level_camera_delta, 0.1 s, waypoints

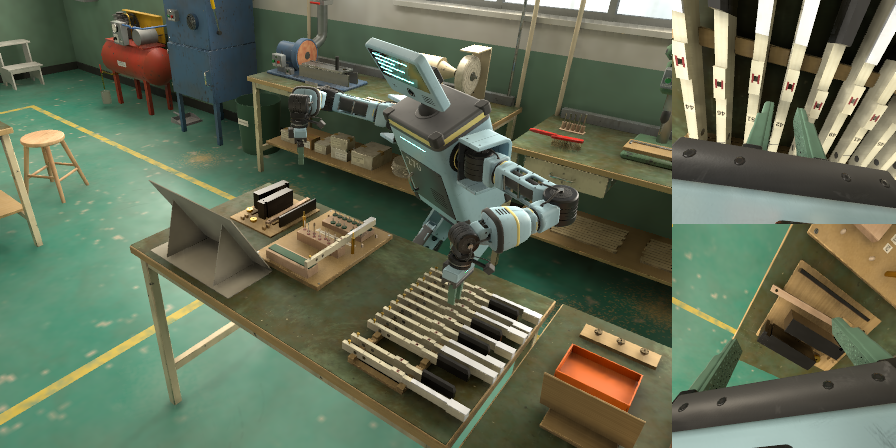R -128 809 1923, 0 100 0, 10 0 -99, 110. L 368 974 1245, 0 100 0, -64 0 -77, 26. Base. Camera 1032, 1 50 86, 100 -1 0

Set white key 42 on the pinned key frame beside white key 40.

R501500500500500500500 L499520500500500500500 B500500500
